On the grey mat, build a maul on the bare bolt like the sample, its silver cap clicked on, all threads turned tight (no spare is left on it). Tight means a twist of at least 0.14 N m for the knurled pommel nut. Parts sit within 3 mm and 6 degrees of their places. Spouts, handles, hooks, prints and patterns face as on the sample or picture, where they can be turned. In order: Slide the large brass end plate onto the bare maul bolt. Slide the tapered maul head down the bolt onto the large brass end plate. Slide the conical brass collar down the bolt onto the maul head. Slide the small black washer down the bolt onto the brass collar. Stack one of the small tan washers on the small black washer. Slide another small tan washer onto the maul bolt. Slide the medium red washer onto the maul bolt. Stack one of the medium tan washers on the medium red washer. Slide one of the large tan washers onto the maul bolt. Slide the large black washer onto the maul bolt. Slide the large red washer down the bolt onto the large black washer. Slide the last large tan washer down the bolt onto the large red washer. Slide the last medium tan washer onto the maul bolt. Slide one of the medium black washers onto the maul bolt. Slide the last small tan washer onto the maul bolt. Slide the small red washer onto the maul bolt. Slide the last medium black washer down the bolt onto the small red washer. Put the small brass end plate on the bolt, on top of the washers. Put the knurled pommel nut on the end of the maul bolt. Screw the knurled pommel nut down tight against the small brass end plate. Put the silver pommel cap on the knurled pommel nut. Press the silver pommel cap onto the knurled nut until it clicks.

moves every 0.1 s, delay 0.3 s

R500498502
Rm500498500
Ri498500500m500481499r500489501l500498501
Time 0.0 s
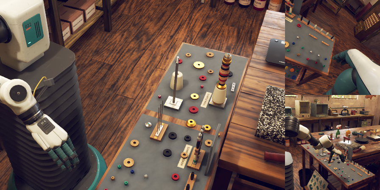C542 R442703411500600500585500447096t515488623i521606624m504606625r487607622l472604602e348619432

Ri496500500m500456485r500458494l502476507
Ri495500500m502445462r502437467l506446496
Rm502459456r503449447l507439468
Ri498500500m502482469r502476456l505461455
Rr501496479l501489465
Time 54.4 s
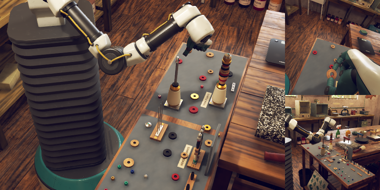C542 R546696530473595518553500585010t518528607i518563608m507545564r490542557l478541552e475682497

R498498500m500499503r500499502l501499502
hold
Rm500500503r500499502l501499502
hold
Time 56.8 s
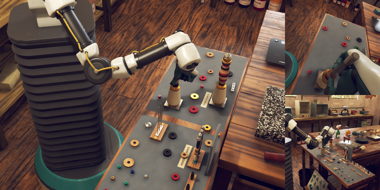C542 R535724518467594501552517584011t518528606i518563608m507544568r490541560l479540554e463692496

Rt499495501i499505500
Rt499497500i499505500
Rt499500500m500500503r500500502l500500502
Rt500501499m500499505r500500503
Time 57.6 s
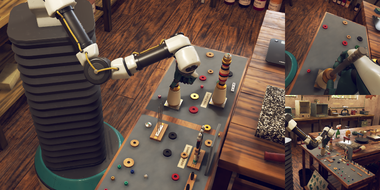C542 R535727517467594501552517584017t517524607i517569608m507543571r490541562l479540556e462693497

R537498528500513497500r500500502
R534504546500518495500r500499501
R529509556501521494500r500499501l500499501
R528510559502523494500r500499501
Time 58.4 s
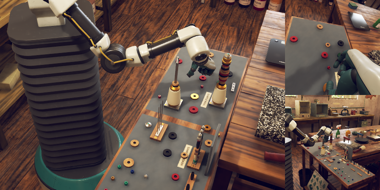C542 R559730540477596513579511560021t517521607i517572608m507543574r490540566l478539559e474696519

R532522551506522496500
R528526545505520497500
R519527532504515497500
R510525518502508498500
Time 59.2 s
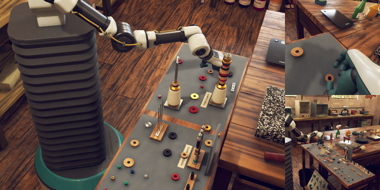C542 R581748573494595532599501516021t517521607i517572608m507543574r490540566l479539559e480693550

hold
R499506501
R499513501
R499515500
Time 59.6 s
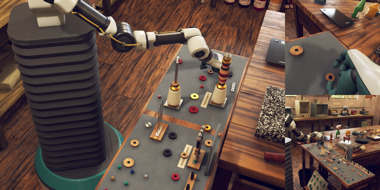C542 R580749573495595532599500515021t517521607i517572608m507543574r490540566l479539559e480693551

R499510500
R499506500
R499503501t500506500i500495500
R499501501
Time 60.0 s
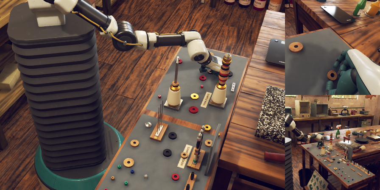C542 R580755573495595532599500515021t517521607i517572608m507543574r490540566l479539559e481692551

R499500501i500495500
Ri501495500
Rt500501500i501495500
Rt500499500i500499500
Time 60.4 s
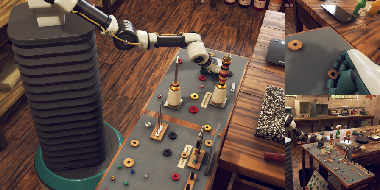C542 R581756573495595532599500515015t517526607i517567608m507543574r490540566l479539559e482691551

Rt499500499i500498498m500500499r500500499
Rt500503499i501497498m500500497r500500497l500500497
R498495501t500503499i501497498
R498487501t500504499i501496499m500500497r500500497
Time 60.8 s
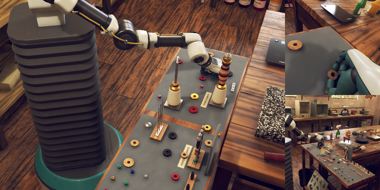C542 R581756573495595532599500515013t518526607i518564608m507543574r490540566l479539559e482691551

R497474498500499500500i500495499m500500497r500500497l501501498
R494461493500496500500t500502499i500496499m500500497r500500497l501501498
R488452483500492500500t500501499m500500497l500500498
R481450473500487500500r500501498l500500498
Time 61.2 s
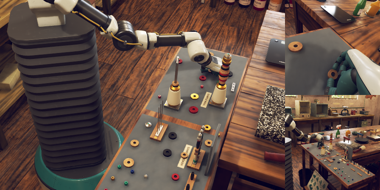C542 R581754573495595532599500515011t518528606i518564608m507543570r490540563l479539556e481692551

R476450465500483500500t500502499i501495498m500501498
R474452461500481500500m500501498l500501499
R472453460499480500500t500503499m500501498r499501498l500501499
R472455460500479500500t500503498m500500498l500501499
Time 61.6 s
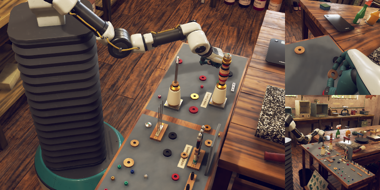C542 R575736565491595531596500528011t518528606i518564608m507543567r490540560l479540554e477696544

R471456459500479500500
R470456457500480500500i501494498m500500499r500501499l500500499
R470457458500480501500
R469458457500480501500
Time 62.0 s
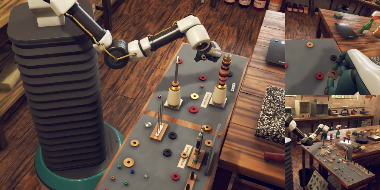C542 R564718548484595527585499553011t518528607i518564608m507544565r490541558l478541553e476696526

R468460458501481501500
R467464460501483502500
R470471467501486502500
R476479477501490501500
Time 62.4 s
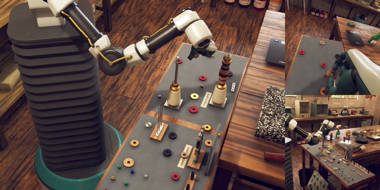C542 R552701531478595520567500574011t518528607i518564608m507544564r490542557l478541552e475688505

R484488487501494501500
R493494496t499502498i500496498
Rt499500499i500497499m500500501l501500501
Rm500500502r500500502
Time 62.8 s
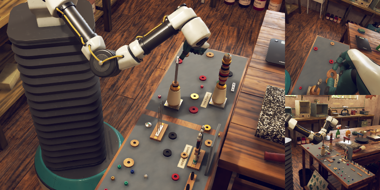C542 R541692519473595517553500585011t518528607i518564608m507544564r490542557l478541552e471678489

Rm500500503l501499502
Rt500501499r500499502
hold
R494498501498499500500
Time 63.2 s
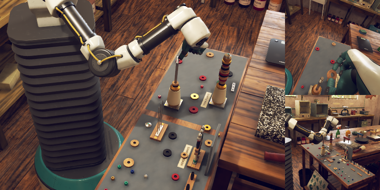C542 R540691518472595517553500585012t517527606i518563608m507544565r490542558l479541553e470677487

R487498501495499499500
R484499501493500498500
R485501501492500498500
R490503502494500499500
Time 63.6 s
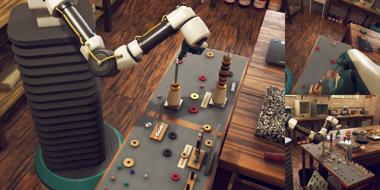C542 R539691518472595515552501585012t517527606i518563608m507545567r490541560l479540554e470677487

R495505502496500500500
R499507501
R500507501500500500500
R500510501
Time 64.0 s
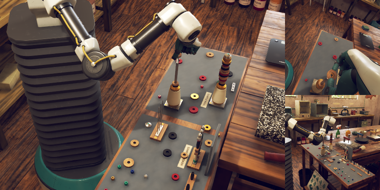C542 R534692518474596506552508585012t517527606i518563608m507545567r490541560l479540554e465678483

R499516501
R499527501
R499539501
R499548501
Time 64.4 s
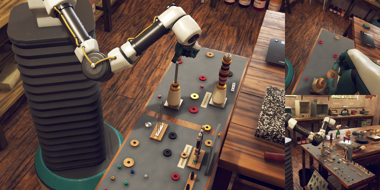C542 R534697518474596506552509585012t517527606i518563608m507545567r490541560l479540554e464679484

R499550501
R499542501
R499530501
R499517501t500501500i500499500
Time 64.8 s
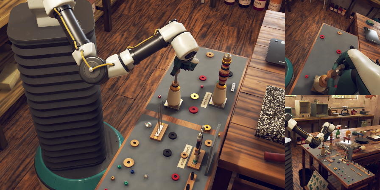C542 R534714518474596506552509585012t517527606i518563608m507545567r490541560l479540554e461685487

Rt501500500i500499500
R499499501t500498500i500502500
Rt499495502i499504500
Rt499495501
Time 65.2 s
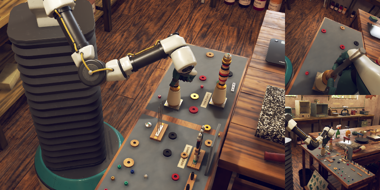C542 R534725518474596506552509585011t518527606i518563608m507545567r490541560l479540554e458691491

Rt499499500i499505500m500500501r500500501l500500501
Rt500501499m500499504r500499503l500499502
R500497500t499497499i499506499m500499505r500499505l500498503
R507495495t499495499i499506499m500499505
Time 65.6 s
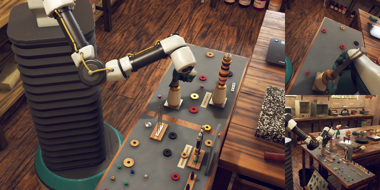C542 R534725518474596506552509585018t517523608i517567608m507545567r490541560l479540554e458691491

R517493492l500500502
R530494503500504499500t500498500i500502500r500500502l501500502
R539497519499509499500m500500501
R537503538500513499500
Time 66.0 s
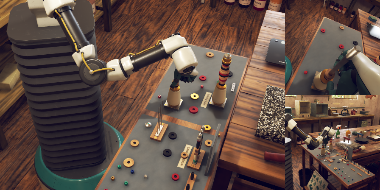C542 R536724516474596506552509585024t516520606i516574608m507543573r490540564l478538557e459691491

R532508552500515498500l500501501
R527513557501516498500
R526517557502517499500
R526523555504517499500
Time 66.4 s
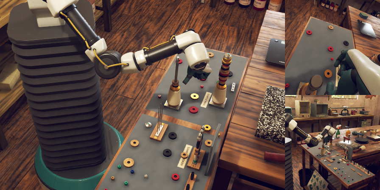C542 R549724523476597509561508579025t516519606i516575608m507543574r490540566l479538559e471692504

R526528552506517499500
R524533546506516499500
R520535538506514499500
R511532524504509499500
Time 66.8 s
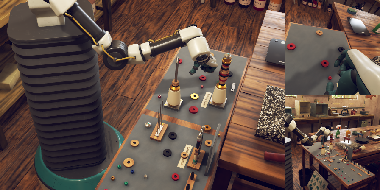C542 R562733548480596519579504561025t516519606i516575608m507543574r490540566l479539559e475696525

R504524510
R500513502
hold
hold
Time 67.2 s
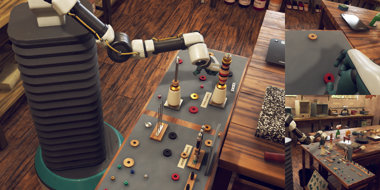C542 R569745561483594528587501549025t516519606i516575608m507543574r490540566l479539559e478696537

hold
R499507501
R499514501
R499515501
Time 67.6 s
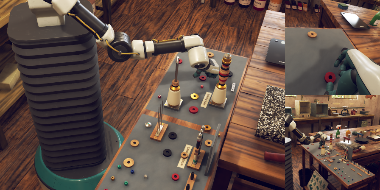C542 R570749561484595529588500548025t516519606i516575608m507543574r490540566l479539559e478696538

R499511501
R499506501
R499503501t501505500i501495500
R499501500
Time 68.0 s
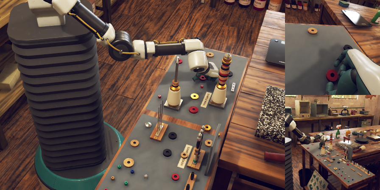C542 R570755561484595529588500548025t516519606i516575608m507543574r490540566l479539559e479695538

Ri500495500
Rt500502500i500495500
R499500501i500495500
Rt500503500i501495500
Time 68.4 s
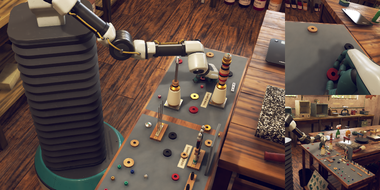C542 R570756561484595529588500548020t517522606i517571608m507543574r490540566l479539559e479694539

Rt500504500i501495500
R498500501t499501500i500499500
R498495501t499503499i500497498m500500498r500500498l500500498
R498487501m500500497r500500497
R497473498500499500500t500504499i501495498m500500497l501500497
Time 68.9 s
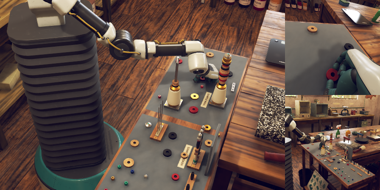C542 R570756561485595529588500548016t518524606i518566608m507543574r490540566l479539559e480694539

R493458491500497500500t500501499i500497499m500500497r500500497
R488447482500493499500m500500497r500500497l501500498
R483445473500490499500t500501499i501496499l500501498
R479447467500488500500t500502499m500501498r500501498
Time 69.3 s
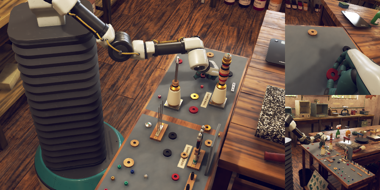C542 R570750561484595528587500549015t517525607i517566608m507543571r490540563l479539557e478696538

R477448464500486500500m500501498l500501499
R477449463500486500500t500503499i501495498m500501498r500501498l500501498
R477450462500486501500t500503499m500500497
R476450461501486501500r499501498l500501498
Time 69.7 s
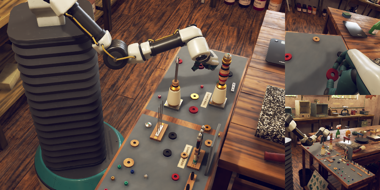C542 R563729549482595525580499560015t517525606i518566608m507544568r490541560l479540555e475697527

R476450461501486501500m500500498r499501498
R474453462500487501500
R472455465500488501500
R474463471500490501500
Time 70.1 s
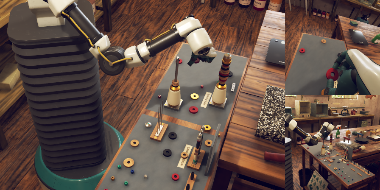C542 R555712535478595522568499573015t518525607i518566608m507544565r490541559l479541553e475691509

R479473480500493501500
R486484489500496501500
R493492496500498501500i500496499r500501499
Rt500501498i500497499m500500501r500501500
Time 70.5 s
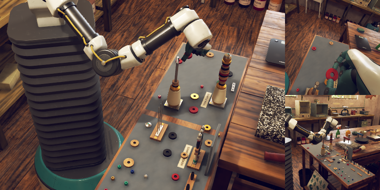C542 R543694520474595517554500584015t518525607i518566608m507544564r490542557l478542552e472680492

Rm500500502r500500502l501499501
R499499502t500501499m500500503l501499502
R497499501r500499502
R491499501497500502500
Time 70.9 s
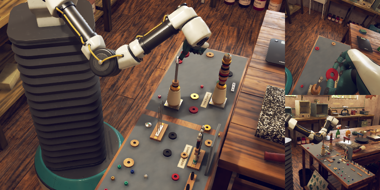C542 R541691518472595516552500585015t518525607i517566608m507544565r490543557l478542552e471677488

R484498501494500505500
R484499502491500506500
R487501502491500507500
R493504502494500505500
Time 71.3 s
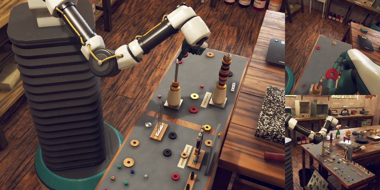C542 R539691518471595514552504585015t518525607i517566608m507544567r490541560l479541554e470678488

R497506502
R499507501
R499508501
R498511501
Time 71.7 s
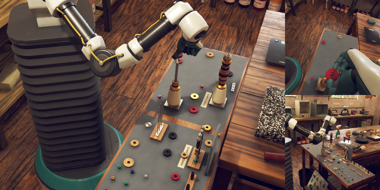C542 R534693518463593505552516584015t518525607i517566608m507544567r490541560l479541554e471679490

R498516501
R499528501
R499541501
R499547501
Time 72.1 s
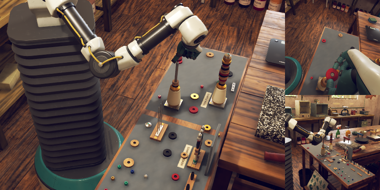C542 R534697518463593505551516584015t518525607i517566608m507544567r490541560l479541554e470681490

R499547501
R499537501
R499524501i500498500m500500501r500500501l500500501
R499511501t500500499i500499500m500500501r500500501l500500501
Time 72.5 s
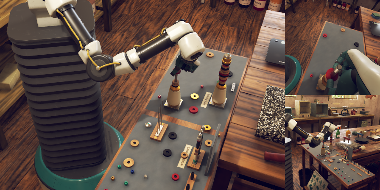C542 R534714518463593505551516584015t518525607i517566608m507544567r490541560l479541554e466687493

R499502501t500499500i500501500m500500499r500500499l500500499
Rt500496500i500503499m500500499r500500499l500500499
Rt499495501i499505500
Rt499496500i499505500m500500501
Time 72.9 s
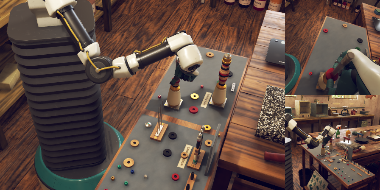C542 R534723518463593505551516584015t518525606i517566608m507544568r490541561l478541555e464691496

Rt499499500m500499504r500500502l501499502
Rm500499505l501499504
R503496498t499499500i499503500m500500505
R511494494i500503500r500500502l500499504
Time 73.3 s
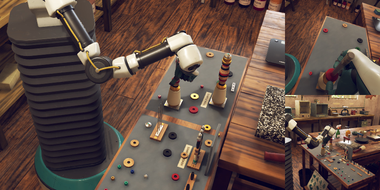C542 R534723518463593505551516584023t517520607i517571608m507544567r490541560l478541554e464691496

R516487484500498499500m500500502r500500502l500500502
R514475472502496499500r500500502l500500502
R502464462504493498500r500500502
R485457458505490497500
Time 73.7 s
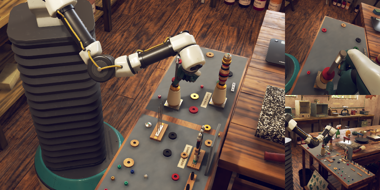C542 R537722516463593505551516584025t516519607i516575608m507544573r490541563l479539558e466690497

R471454459505489497500
R464453461505489497500r500499501
R463454464505489498500
R464456467505490498500r500499501
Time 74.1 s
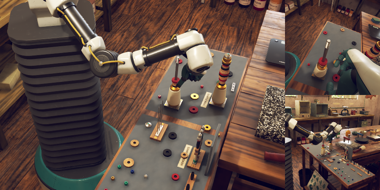C542 R537708501466594506542510590025t516519607i517575608m507543574r490541565l478539560e470680489

R469463474504491499500
R477473481503494499500
R486484490502496500500
R494492496
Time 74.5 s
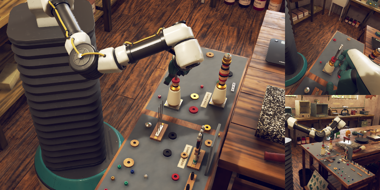C542 R522691486468595507529502596025t516519607i517575608m507543574r490540566l478539560e459664471

hold
hold
hold
hold
